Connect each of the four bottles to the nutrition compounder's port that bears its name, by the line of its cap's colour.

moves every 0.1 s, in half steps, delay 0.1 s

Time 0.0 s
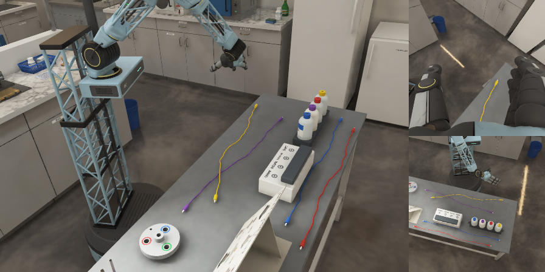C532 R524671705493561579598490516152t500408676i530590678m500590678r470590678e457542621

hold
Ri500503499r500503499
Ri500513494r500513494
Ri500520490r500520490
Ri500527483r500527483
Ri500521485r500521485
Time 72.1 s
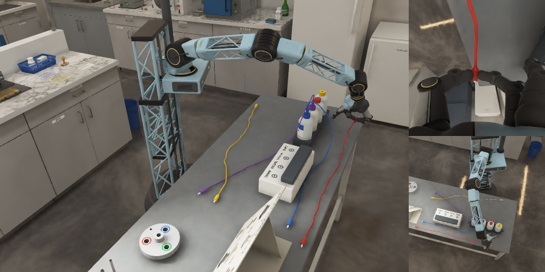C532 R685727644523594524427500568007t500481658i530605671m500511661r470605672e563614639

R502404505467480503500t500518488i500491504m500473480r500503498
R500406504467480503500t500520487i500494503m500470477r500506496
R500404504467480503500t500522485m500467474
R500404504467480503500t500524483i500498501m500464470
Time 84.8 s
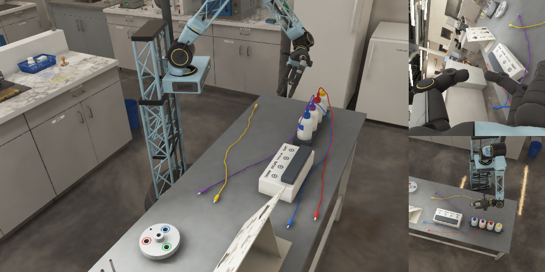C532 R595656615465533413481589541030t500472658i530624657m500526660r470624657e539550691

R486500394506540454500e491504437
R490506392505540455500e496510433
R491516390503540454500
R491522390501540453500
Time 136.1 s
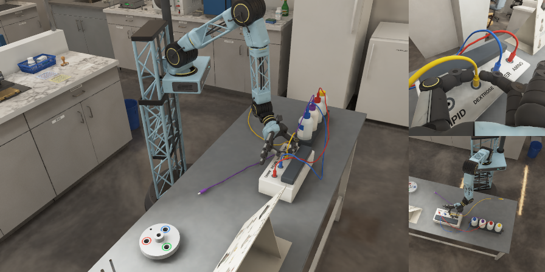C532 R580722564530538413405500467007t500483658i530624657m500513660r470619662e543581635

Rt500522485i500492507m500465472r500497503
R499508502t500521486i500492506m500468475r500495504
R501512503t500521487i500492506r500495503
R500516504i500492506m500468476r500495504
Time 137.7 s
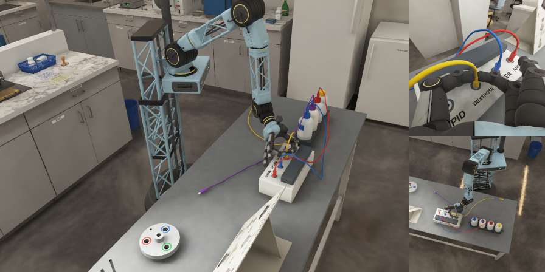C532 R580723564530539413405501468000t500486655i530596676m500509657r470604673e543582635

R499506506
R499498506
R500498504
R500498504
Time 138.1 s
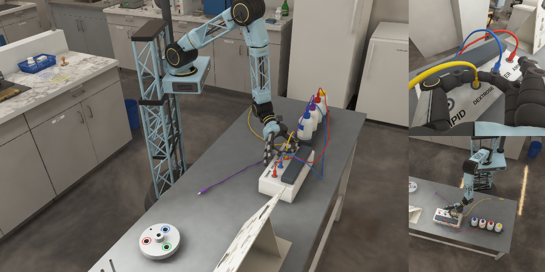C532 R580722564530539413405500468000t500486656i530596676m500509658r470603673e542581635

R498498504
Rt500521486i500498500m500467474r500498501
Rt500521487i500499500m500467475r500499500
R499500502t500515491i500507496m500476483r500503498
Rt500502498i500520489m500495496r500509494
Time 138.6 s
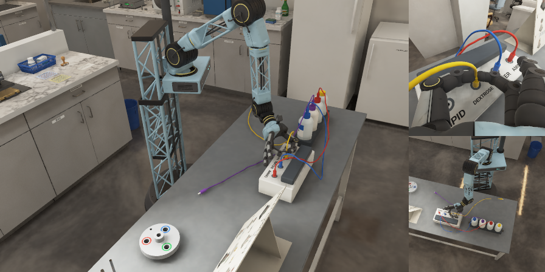C532 R580722564530538413405500468000t500486656i530595676m500508658r470603673e543581635

Rt500493502i500519489m500510502r500520486
Rt500492502i500520487m500512502r500519486
Rt500492502i500514489m500512502
R500502500t500495501m500506501
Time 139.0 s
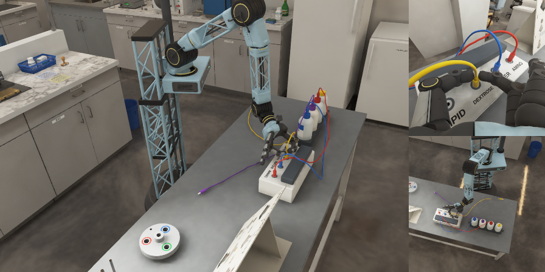C532 R580722564530538413405500467014t500480658i530618662m500518660r470622659e543581635

Rt500499500m500501500
Rt500499500
hold
Rt500499501
R503500504t500497501m500501500
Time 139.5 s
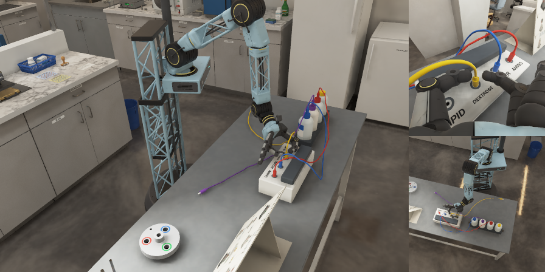C532 R579722564530538413406500467019t500478657i530625657m500521660r470624658e542581635

R498498517t500492501m500505500
R490496533t500491501
R481492555t500495501
R475488572t500499500
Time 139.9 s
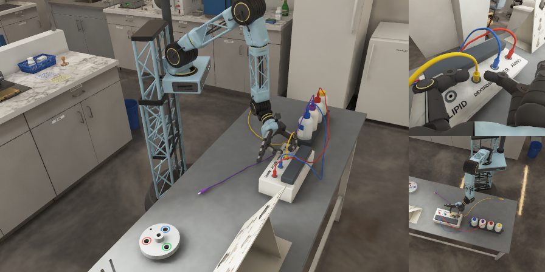C532 R577721572530539413406500467031t500471658i530625657m500525660r470624658e543579638

R466488586499500502500t500501500
R458490588500496504500
R448494563503490513500t500501500
R439498527506482523500
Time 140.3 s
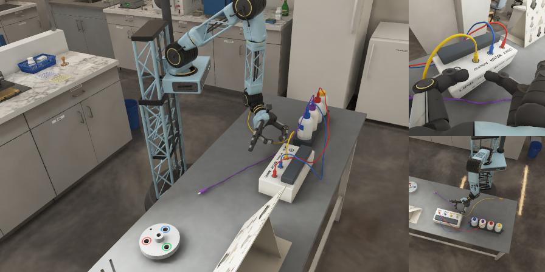C532 R568719589532541414407496463030t500472658i530625657m500526660r470624658e544575644

R440502494508478529500
R446502475508478529500
R449504468508478529500
R450504466508478529500
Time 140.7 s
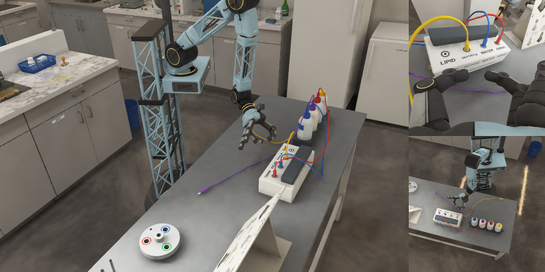C532 R556720585536552423417479448030t500472658i530625657m500526660r470624658e535568641

R448504465510478530500
R448502465510478530500
R449502468508478529500
R450502466509478527500
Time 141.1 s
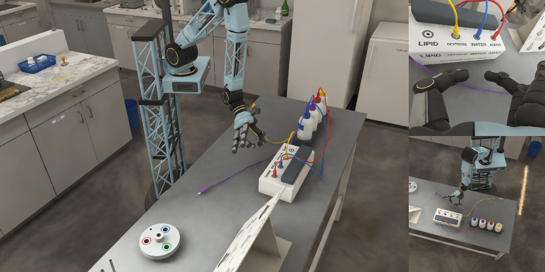C532 R545721578535564432433466433030t500472658i530625657m500526660r470624658e525561638

R450504466511478528500
R448502465510478530500
R452502467508478529500
R453502465508478529500
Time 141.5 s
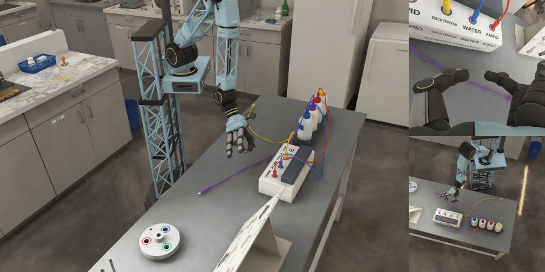C532 R534722571531576442454459421030t500472658i530625657m500526660r470624658e515556636

R452504467508478529500
R452504467508478529500
R452504467508478529500
R453502465508478529500
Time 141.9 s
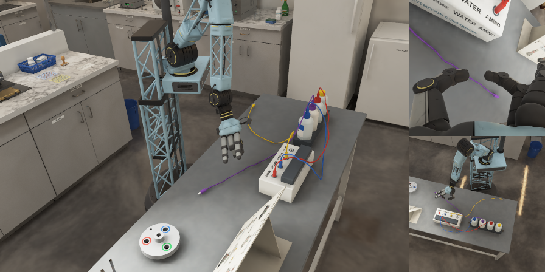C532 R523723564523585452478456413030t500472658i530625657m500526660r470624658e509555634

R452504467508478529500
R454504468508478529500
R454504468508478529500
R452504467508478529500
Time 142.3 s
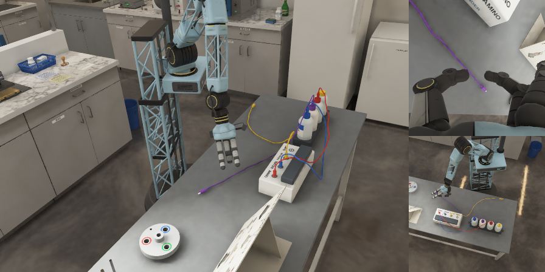C532 R513724557512591460503460409030t500472658i530625657m500526660r470624658e502555630

R452504467507478530500
R454504468507478530500
R454504468508480529500
R452506467508480529500
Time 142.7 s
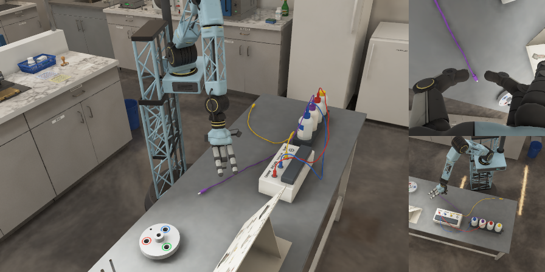C532 R502725550497594466527468409030t500472658i530625657m500526660r470624658e497557625

R452506467508478529500
R455506469508478529500
R454506468506478528500
R455510469506478528500e504524475
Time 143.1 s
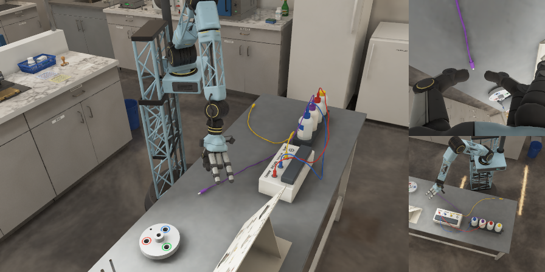C532 R491727542482594470548482414030t500472658i530625657m500526660r470624658e495561619

R462526474505482525500e514534471
R470542480503486520500e531544471
R485548490e537544476
R496540498e532534485
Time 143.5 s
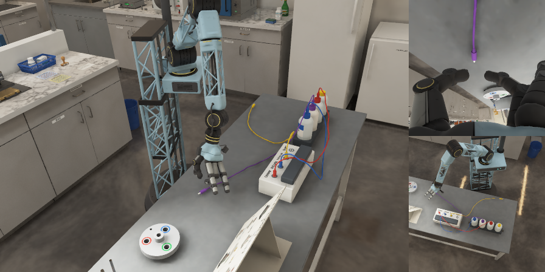C532 R484735538473592471558492419030t500472658i530625657m500526660r470624658e498569613

R499522502500500500500e521520493
Re512506499
R502500501
hold
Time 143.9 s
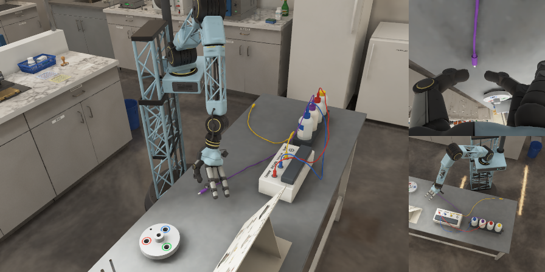C532 R484738538473592471559492419030t500472658i530625657m500526660r470624658e501571612

hold
hold
R498516499499498502500
R498536499499496502500
R500548500500496500500
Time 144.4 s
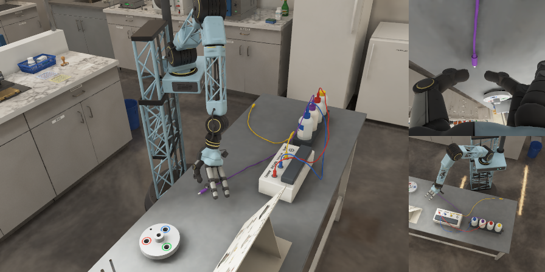C532 R484740538472592471559492420030t500472658i530625657m500526660r470624658e504575611

R497548501500496500500
R496538500
R500528500
R502518501
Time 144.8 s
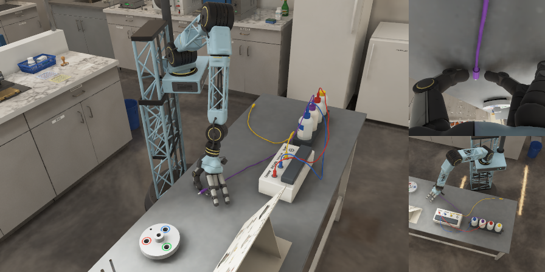C532 R483749538473592470561493421029t500473656i530625657m500526660r470624658e509581608

Re508512497
Rt500498504
hold
Rm500498500
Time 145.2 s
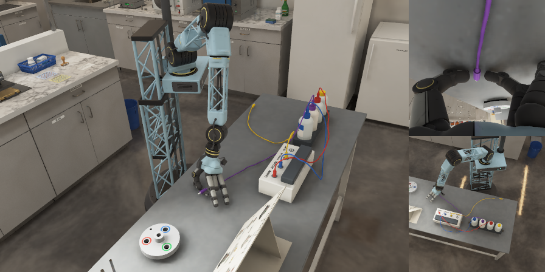C532 R483749538472592471561493421028t500474655i530625657m500526660r470624658e507581608

Rt500502503m500495500
hold
Rm500495500
Rm500495500
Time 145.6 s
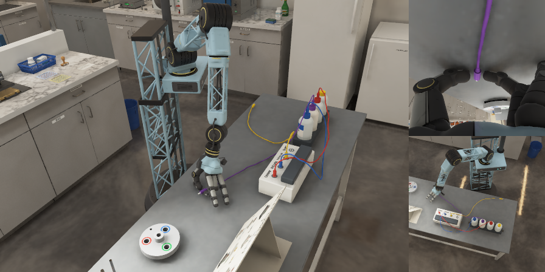C532 R483749538472592471561494421023t500475655i530625657m500521660r470624658e507581608

Rt500501503m500495500
Rt500502502m500495500
Rm500495500
Rt500502503m500495501
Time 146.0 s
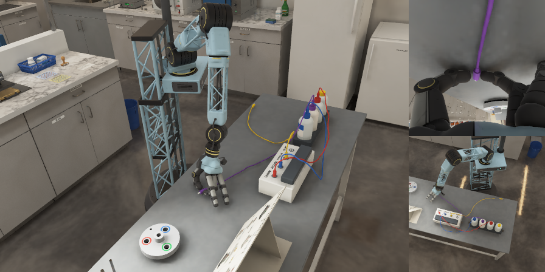C532 R483749538473592471561493421015t500477655i530625657m500516660r470624658e507581608

Rt500502503m500496501
Rt500503503m500496501
R502514496t500499502m500499499
Rt500501501i500496504m500495497r500498501
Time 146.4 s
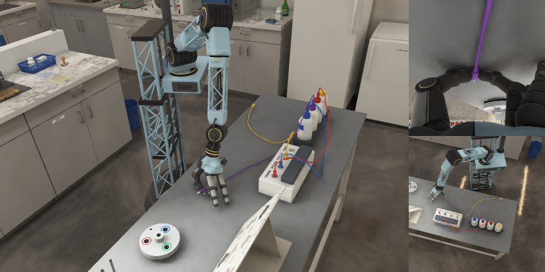C532 R483749538473592471561493421010t500479656i530625657m500512660r470624658e507581608

Rt500503500i500493506m500492496r500494505
Ri500493506m500492496r500491507
Rt500504501i500493506m500491496r500493506
Ri500492506r500495504
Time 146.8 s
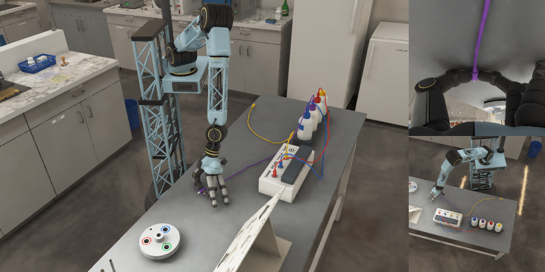C532 R483749538473592471561493421009t500479655i530622659m500511659r470613667e508581608

Rt500505500r500497502
Ri500492506
R500512500t500507499i500492506m500488494r500499500
R500502500t500514495m500478486r500504497
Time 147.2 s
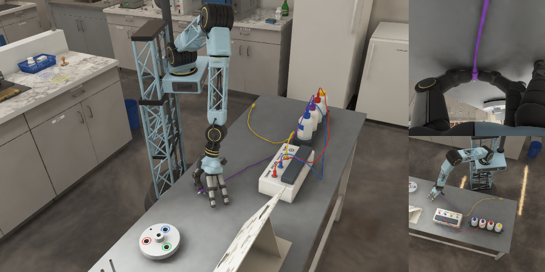C532 R484749538474592470561492421008t500479655i530620661m500510659r470607671e508581608

R502486501t500521489m500468474r500505497
R506458505498502499500t500522487i500492506m500467472r500504497
R514432512498506495500t500524486i500492505m500465471
R537434525496514482500t500521488i500492505m500468475r500498501
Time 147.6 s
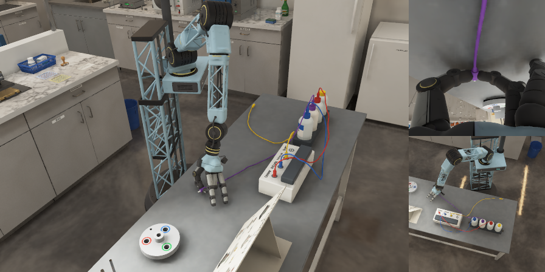C532 R485743538474592469560490421007t500480657i530612667m500510660r470608670e505573612

R554450539492522471500t500517490i500492505m500471479r500492505
R567462545491526469500t500516491i500492505m500472480
R572466548492526467500t500519489i500492505m500469477r500495503
R568470548490526466500t500521487i500492504m500466473r500499500
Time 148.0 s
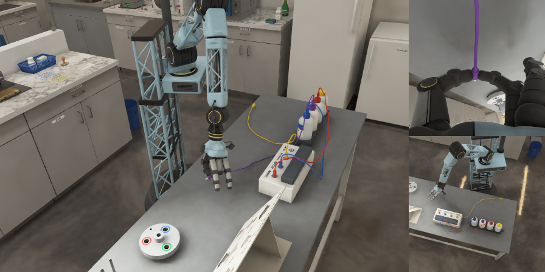C532 R497732547488594467543475413007t500481657i530603673m500511660r470602674e505562622

R568472548490526466500t500523484i500495502m500464469r500501499
R570472549492526467500r500500499
R568472548492526467500i500498501r500498501
R567474545490524466500r500496502
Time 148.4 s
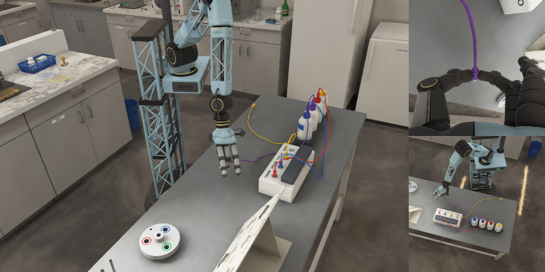C532 R513726557505592461516461409006t500481657i530596676m500511661r470601674e512556634

R568478543490524466500e540488549
R563480539490526466500e538494544
R561484535490526466500e535498538
R556488531490526466500
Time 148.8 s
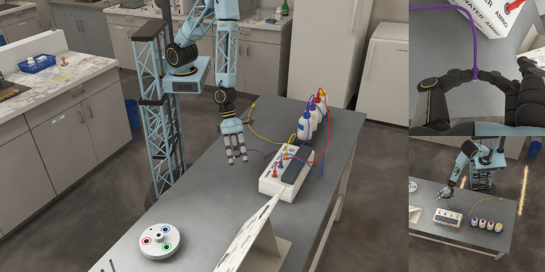C532 R527720566519586452487453412006t500481657i530595676m500511661r470598675e520554644

R556490531490526466500
R554494527490526466500r500498500
R553496524489524468500
R551496523489524468500r500498501
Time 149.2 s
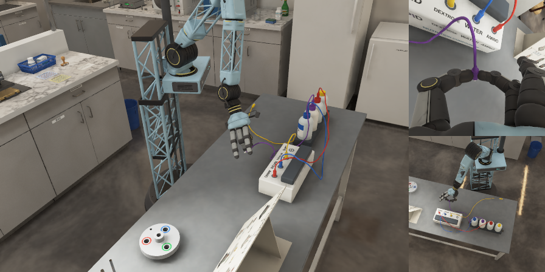C532 R540718572528576441458454421006t500481657i530595677m500511661r470596676e528556649

R551496523490526466500
R552496526489526465500
R553496524488526467500
R553496524489526468500
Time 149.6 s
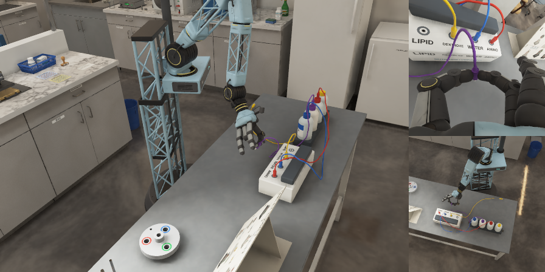C532 R551717577533563429433463436006t500481657i530595677m500511661r470595676e537561653

R553496524490526466500
R553498524490526466500
R556496522488526467500
R558496523488524467500
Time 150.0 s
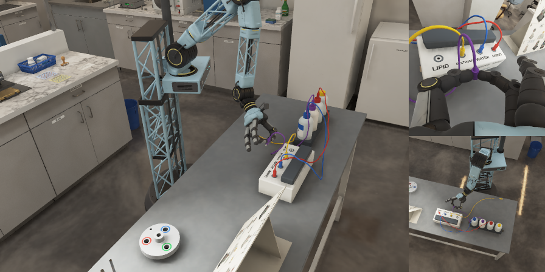C532 R563716582532549419414478453006t500481657i530595677m500511661r470595677e546568657

R559498521489524468500
R563502509491520473500e543536526
R565506499494516481500
R563506491496510487500
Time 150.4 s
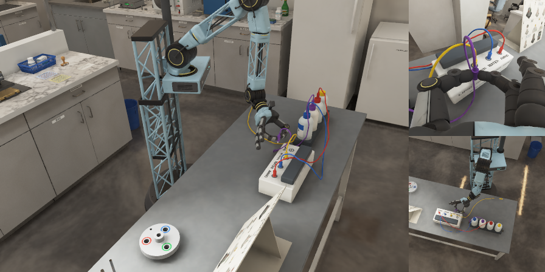C532 R576715584527536411405495470006t500481657i530595677m500511661r470595677e555576662

R554508487497506492500t500522485i500499500m500465471r500499500
R540512482t500519488i500496501m500469477r500497501
R530514486t500516490i500493503m500473481r500494502
R515508492t500513493i500493503m500478486r500494502
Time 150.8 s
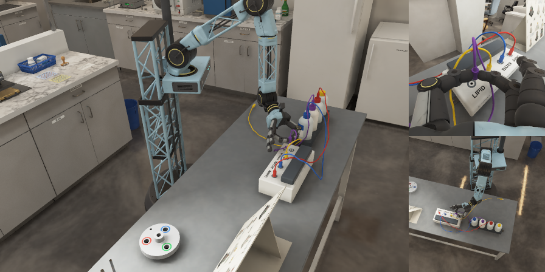C532 R587717581524534409403499474006t500481657i530592677m500511661r470593677e558580662

R504502497t500511494i500498501m500481488r500497501
Ri500503499r500502499
Rt500511493i500505498r500504499
R499500497
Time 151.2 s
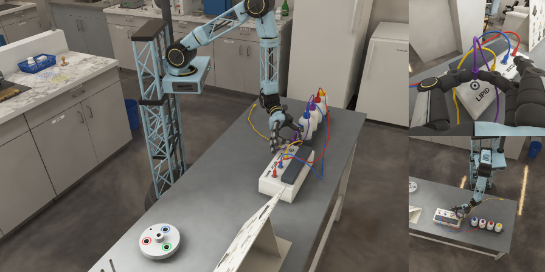C532 R588718581525534409404499474007t500480657i530590679m500510661r470590678e558581662

Ri500503498r500503499
hold
hold
hold
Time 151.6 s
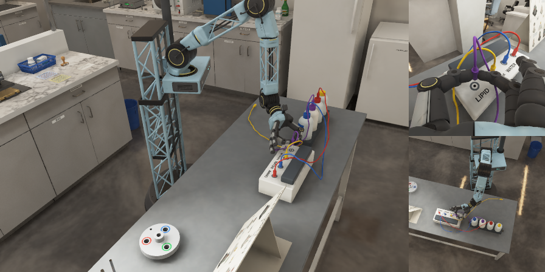C532 R588718580525534409404499474007t500480657i530593677m500510661r470594677e558581662

R499510502501500498500
R498520504
R498522504499500497500
R499520502
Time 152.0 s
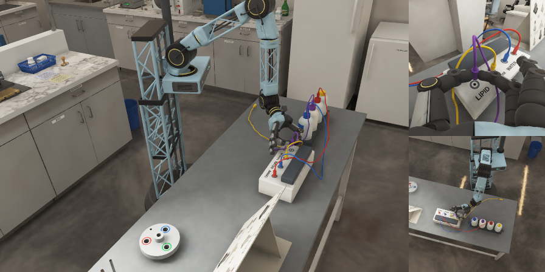C532 R587721581525534409404500474007t500480657i530593676m500510661r470594677e560584661

R499516502
R500514500
R500512500
R500510500
